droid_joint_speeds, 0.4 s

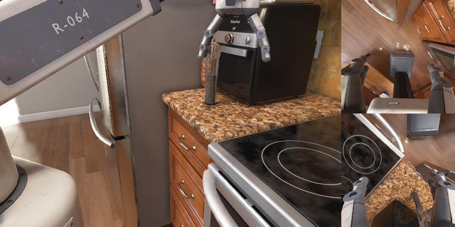R joints 27 114 163 0 -114 -117, 527 -414 445, 0 0 -100, 0 100 0, 126, tips 0 -75 146, 12 74 147, -12 74 147. L joints -7 115 134 0 -115 97, 549 106 446, 0 0 -100, 0 -100 0, 126, tips 0 75 145, 12 -74 147, -12 -74 147. Torso joints 658. Camera -44 -498 527, 84 37 -39, 39 -92 -1

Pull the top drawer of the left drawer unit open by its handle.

[0.00, 0.00, 0.000, 0.00, 0.00, 0.00, 0.00, 0.000, 0.000, 0.000, 0.000, 0.000, 0.000, 0.000, 0.000, 0.000, 0.00, -0.26, -0.075, 0.40, 0.53, 0.34, 0.22, 0.000, -0.035, 0.001, 0.000, 0.042, 0.001, 0.000, 0.042, 0.001, 0.000]
